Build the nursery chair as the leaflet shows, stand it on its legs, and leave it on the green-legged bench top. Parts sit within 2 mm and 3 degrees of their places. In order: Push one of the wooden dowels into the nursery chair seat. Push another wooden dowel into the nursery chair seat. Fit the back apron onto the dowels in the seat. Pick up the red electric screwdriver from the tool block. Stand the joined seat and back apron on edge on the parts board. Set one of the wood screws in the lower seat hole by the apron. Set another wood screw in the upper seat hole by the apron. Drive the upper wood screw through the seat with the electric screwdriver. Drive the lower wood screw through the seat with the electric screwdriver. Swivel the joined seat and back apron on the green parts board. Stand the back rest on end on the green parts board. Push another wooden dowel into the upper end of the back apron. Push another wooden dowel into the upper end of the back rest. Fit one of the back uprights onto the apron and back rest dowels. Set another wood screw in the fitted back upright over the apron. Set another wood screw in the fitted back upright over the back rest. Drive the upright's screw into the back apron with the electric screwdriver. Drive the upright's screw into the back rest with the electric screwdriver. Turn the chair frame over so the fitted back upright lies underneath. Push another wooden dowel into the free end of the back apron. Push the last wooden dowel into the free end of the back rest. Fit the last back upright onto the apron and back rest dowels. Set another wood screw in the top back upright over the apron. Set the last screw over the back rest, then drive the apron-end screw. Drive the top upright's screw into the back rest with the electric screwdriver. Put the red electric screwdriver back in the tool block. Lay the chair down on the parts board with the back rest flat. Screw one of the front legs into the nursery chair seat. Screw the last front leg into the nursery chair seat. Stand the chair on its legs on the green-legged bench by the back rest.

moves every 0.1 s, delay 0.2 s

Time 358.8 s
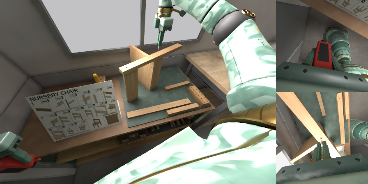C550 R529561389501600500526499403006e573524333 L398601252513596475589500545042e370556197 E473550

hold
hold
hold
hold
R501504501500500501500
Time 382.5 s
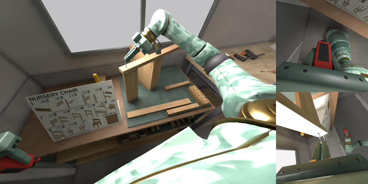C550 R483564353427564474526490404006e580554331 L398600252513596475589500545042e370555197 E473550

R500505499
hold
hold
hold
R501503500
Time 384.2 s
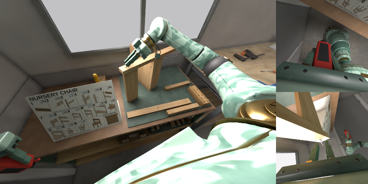C550 R483570353427564474526490404020e581557330 L398600252513596475589500545042e370555197 E473550

R508480502
R506487501
R504493501
hold
hold
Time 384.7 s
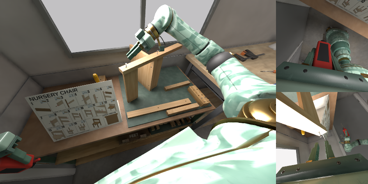C550 R487561355427564474526490404020e582552330 L398600252513596475589500545042e370555197 E473550

hold
R500482499 L500488500
R500465499 L500477499
R501457499 L500471499e497483503
R501461498 L501474499e497482503
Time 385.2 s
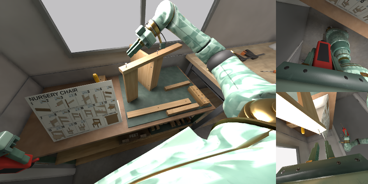C550 R487555355427564474526490404020e582551331 L398597252513596475589500545042e370555198 E473550

R500474498 L501483500e498488502
L500493500
R500499500
hold
B500499499
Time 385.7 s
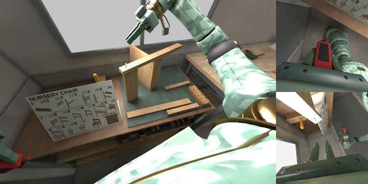C550 R487543355428564474526490404020e579543333 L398589252513596475589500546042e369549199 E473550

B500492492
B500480480
B501466467
B501456457
B500451453
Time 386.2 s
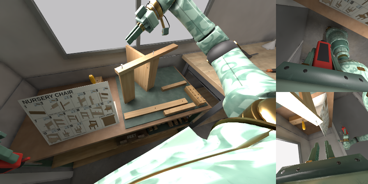C550 R487543355428564474526490404020e577544334 L398590253513596475589499546042e369549197 E473550

B500453454
B500461461
B500472472
B500485486
B502490490
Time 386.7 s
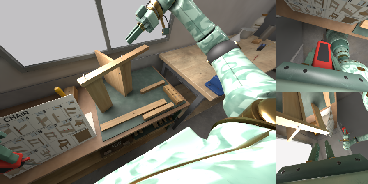C550 R487543355427563474526489404020e575543332 L397589252512596475589500545042e367549196 E473550

B507481480
B512466464
B516454453
B517449448
B516452450
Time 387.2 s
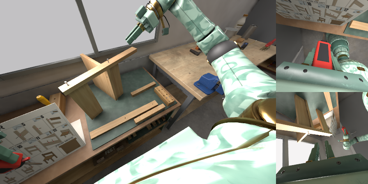C550 R487543355428564474525490404020e576544333 L398590253513596476589499546042e369549195 E473550

B513462460
B508476475
hold
hold
hold
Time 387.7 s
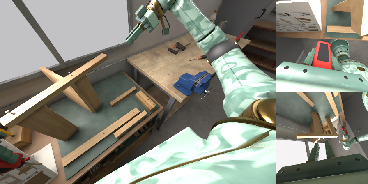C550 R487543355427563474526489404020e577543332 L397589252512596475589500545042e368549197 E473550

hold
hold
hold
hold
hold
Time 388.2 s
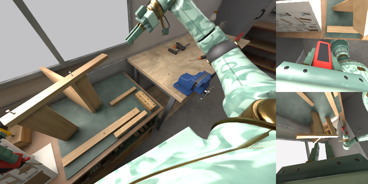C550 R487543355428564474526489404020e578543332 L398589252513596475589500546042e369549198 E473550

hold
hold
E506498
E527492
E559481
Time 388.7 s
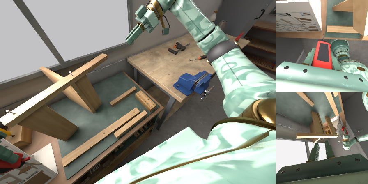C550 R487543355428564474526490404020e579543333 L398589252513596475589500545042e369549198 E473550

E592470
E616462
E623459
E612463
E583473
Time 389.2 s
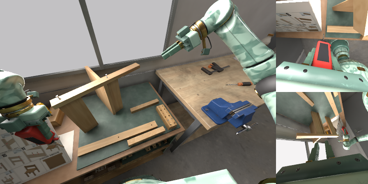C543 R534545349423564503488490401020e611546294 L413592288503596472600500509042e366551248 E495543

hold
hold
hold
hold
hold
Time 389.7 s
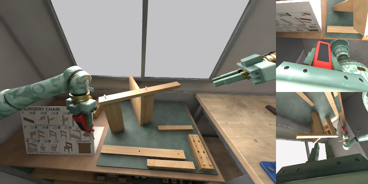C536 R574548329429564529454490412020e626548251 L438594313493596473597500474042e381554292 E515537

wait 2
L505489500501494500500
L511478500502488501500e504492507
L517467500503481501500e509487512
L521460501503477501500e510483514
L523455501504474501500e513482516
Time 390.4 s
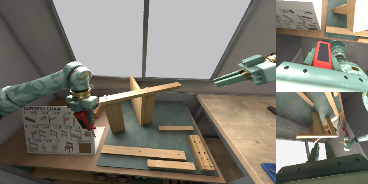C536 R574548328429564530454490412020e627548250 L442589313495596474599501485042e382553294 E516537

L524454501504473501500e514479516
L524454501504472501500e517474516
L524453502504472502500e517470515
L524453502504472501500e518468513
L524453502504472501500e519467512
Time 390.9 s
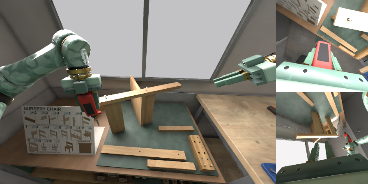C536 R574548328429564530454490412020e626548250 L454565314505598481595502533042e389542302 E516537

L524453502504472501500e520467509
L524455504504472501500e521463506
L528465513503472500500e523471507
L533476523502472498500e527483511
L536486532501472496500e530493514
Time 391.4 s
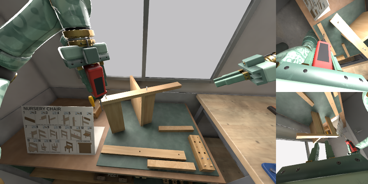C536 R574548328429564530454490412020e626548250 L467541317510599491567500575042e399524308 E516537

L537490536500472495500
L537491537500472495500
L538491538500472495500
L538491538500472495500
L538491538501472495500
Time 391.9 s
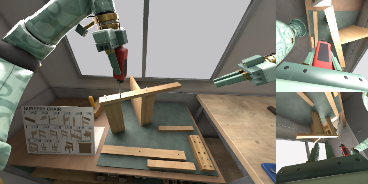C536 R574548328429564530454490412020e626548250 L486535334519598498522498598042e416519314 E516537

L537491538501472495500
L536491538501473495500
L533492535500475495500
L529495530500478496500
L518507519501486497500
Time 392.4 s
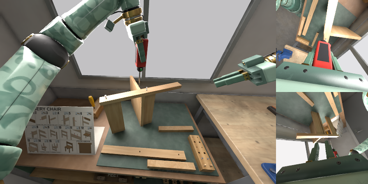C536 R574548328429564530454490412020e626548250 L505530354525596508472499596042e436516318 E516537

L508518509501494498500
L501517503501498499500
L499509501
L500502499500500500500
hold
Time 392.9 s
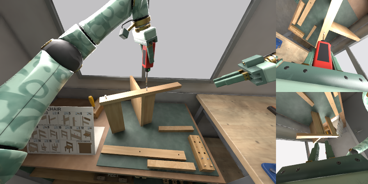C536 R574548328429564529454489412020e627548250 L512535361527595514455500590042e446519319 E516537

hold
L499499500
hold
L501500502
L503501503
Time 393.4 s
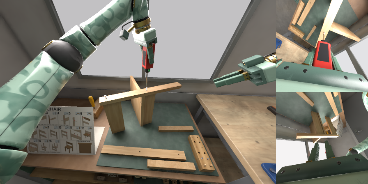C536 R574548328429564529454490412020e626548250 L512536361527595513455500590042e445520319 E516537

L503502502499500500500
L501503500
L499503499500500500500
L499502499
hold
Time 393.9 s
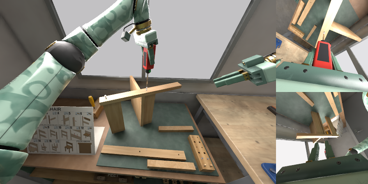C536 R574548328429564529454489412020e626548250 L512538363527596512455501590042e447520319 E516537

hold
L500502499
L500504499
L500507500
L500509500
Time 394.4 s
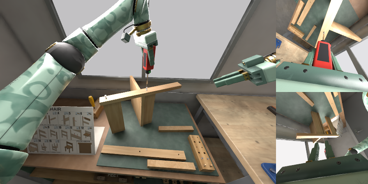C536 R574548328429564530454490412020e626548251 L512538363527596513455500590042e446521320 E516537

L500509500
L500511501
hold
hold
L501511501
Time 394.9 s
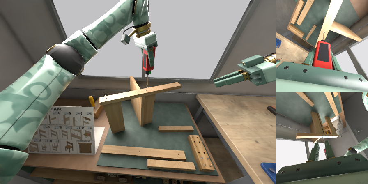C536 R574548329429564530454490412020e626549251 L513539363527595514455500589042e446522321 E516537

hold
hold
L500512501
L500513501
L500514501
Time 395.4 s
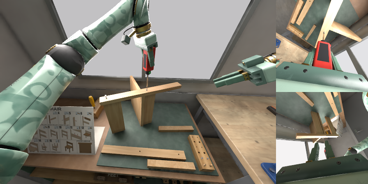C536 R574548329429564530454490412020e626549251 L513539363527595514455499589042e445523321 E516537

L500514501
hold
L501514502
hold
L501514501
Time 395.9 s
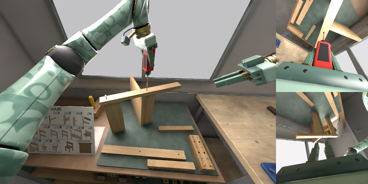C536 R574548329429564530454490412020e626549251 L512540363528595515455499589042e445523321 E516537

hold
hold
hold
L500513501
hold
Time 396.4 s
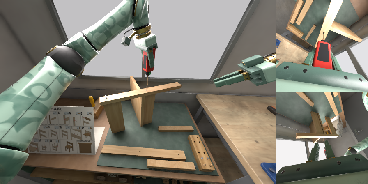C536 R574548329429564530454490412020e626549251 L513540363527595515455499589042e445523321 E516537

hold
hold
L501512501
L501512501
hold
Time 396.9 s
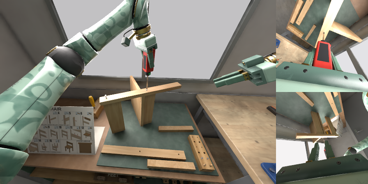C536 R574548329429564530454490412020e626548251 L512541363527595515455499589042e445524321 E516537

hold
hold
L500511501
hold
L500511501
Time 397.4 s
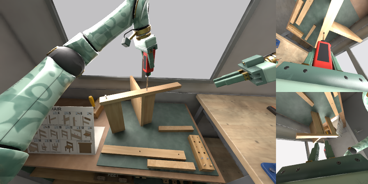C536 R574548329429564530454490412020e626548251 L513541363527595514455499589042e445524321 E516537

hold
L501511500
hold
hold
L500511501
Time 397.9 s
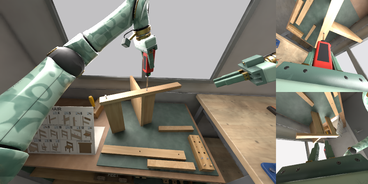C536 R574548329429564530454490412020e626548251 L513542363527595515454499589042e445524321 E516537

hold
hold
hold
hold
L501511500
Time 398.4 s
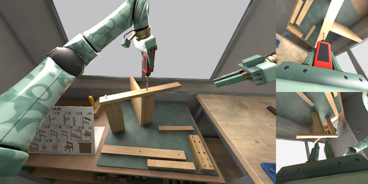C536 R574548329429564530454490412020e626548251 L512542363527595514454500589042e445524321 E516537

hold
hold
hold
L500511501
hold
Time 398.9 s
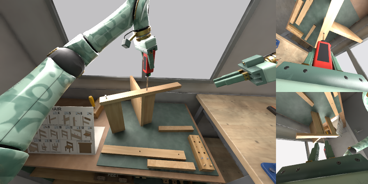C536 R574548329429564530454490412020e626548251 L513542363527595515454499589042e445525321 E516537

hold
hold
L501511501
hold
hold
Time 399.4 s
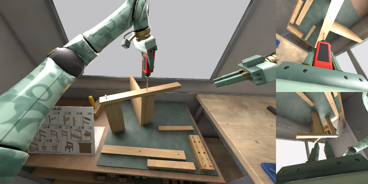C536 R574548329429564530454490412020e626548251 L512542363527595514454500589042e444525321 E516537

hold
hold
L501511500
hold
hold
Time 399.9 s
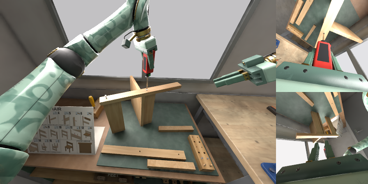C536 R574548329429564530454490412020e626548251 L513542363527595514454500589042e445525321 E516537

L500511501
hold
L501512501
hold
hold
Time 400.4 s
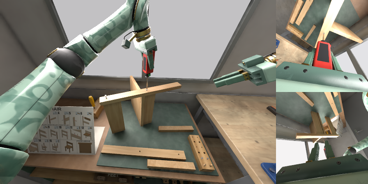C536 R574548329429564530454490412020e626548251 L512543363527595514454500589042e444525321 E516537

hold
hold
hold
L500512501
hold
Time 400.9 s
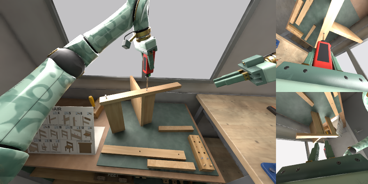C536 R574548329429564530454490412020e626548251 L513543363527595514454499589042e445525321 E516537

hold
L501512501
hold
hold
hold
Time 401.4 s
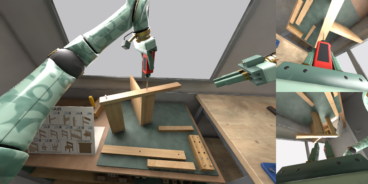C536 R574548329429564530454490412020e626548251 L512543363527595514454500589042e444525321 E516537

L501512501
hold
hold
L501512501
hold
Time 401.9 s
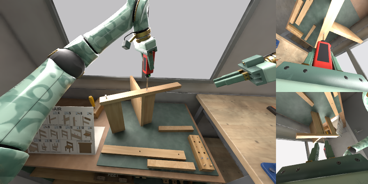C536 R574548329429564530454490412020e626548251 L513543363527595515454500589042e444526322 E516537

hold
L501512501
hold
hold
L501512501
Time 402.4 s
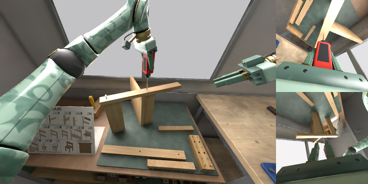C536 R574548329429564530454490412020e626548251 L513543363527595515454500589042e444526322 E516537

hold
hold
hold
L501513501
L501515501
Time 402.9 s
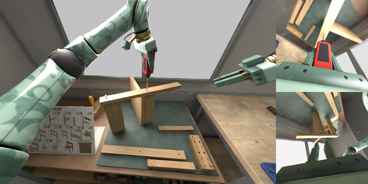C536 R574548329429564530454490412020e626548251 L513544363527595515454499589042e444526322 E516537

L501516501
L501516501
hold
L501517501
hold
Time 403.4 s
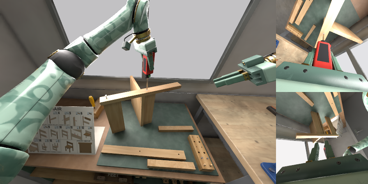C536 R574548329429564530454490412020e627549251 L512544363527595515454499589042e444526322 E516537

hold
hold
hold
hold
L501516502
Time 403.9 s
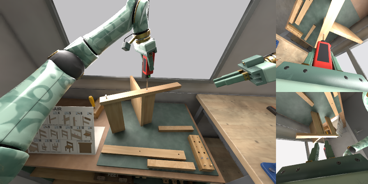C536 R574548329429564530454490412020e626548251 L512544363527595515454499589042e444527322 E516537

hold
L501516501
hold
L501516501
hold
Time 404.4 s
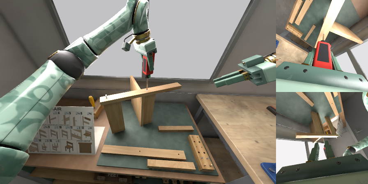C536 R574548329429564530454490412020e626548251 L512544363527595515454499589042e444527322 E516537

hold
L501516501
hold
L501517501
hold
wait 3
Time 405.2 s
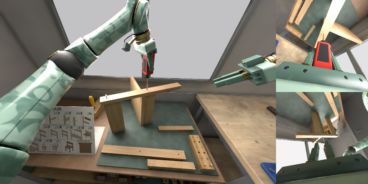C536 R574548329429564530454490412020e627548251 L512545363527595516453499588042e444527322 E516537

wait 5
L502507502
L501498502
L501489501
L500481499
L499483498
L499490498
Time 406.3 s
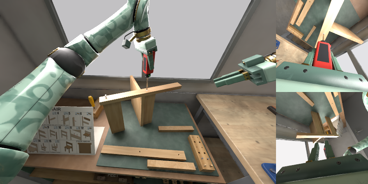C536 R574548328429564529454489412020e626548250 L513543363526596512455501589042e445524320 E516537

hold
hold
hold
hold
hold
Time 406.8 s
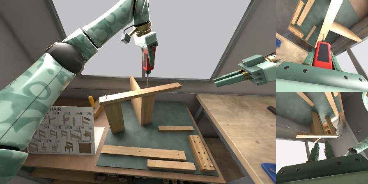C536 R574548328429564529454490412020e626548250 L513539363527596513455501590042e446521320 E516537

L500499500
L498492499
L494480497500501500500
L483476493500505500500
L467483489500510500500
